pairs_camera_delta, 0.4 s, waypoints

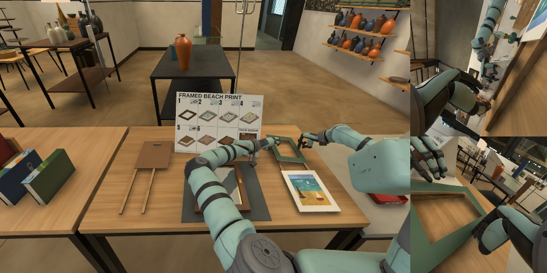R 482 56 964, -29 75 60, -37 -66 65, 0, tips 18 37 68, 15 40 104, 5 37 62. L 333 47 921, 58 23 78, -74 56 38, 30, tips 13 -18 104, 18 -61 105, 4 -60 105. Base. Camera 632, 1 -81 -59

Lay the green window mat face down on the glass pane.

R: position x=+1 y=+5 z=+4 rotation rx=-0.1 ry=+0.0 rz=-0.1 thumb thumb_x=+1 thumb_y=+0 thumb_z=+0 index index_x=+0 index_y=+3 index_z=+1 middle middle_x=+0 middle_y=+0 middle_z=+0 | L: position x=+0 y=+0 z=+0 grip=+1 thumb thumb_x=+0 thumb_y=+0 thumb_z=+0 index index_x=+0 index_y=+0 index_z=+0 middle middle_x=+0 middle_y=+0 middle_z=-1 | base forward=+0 left=+0 turn_left=+0.0
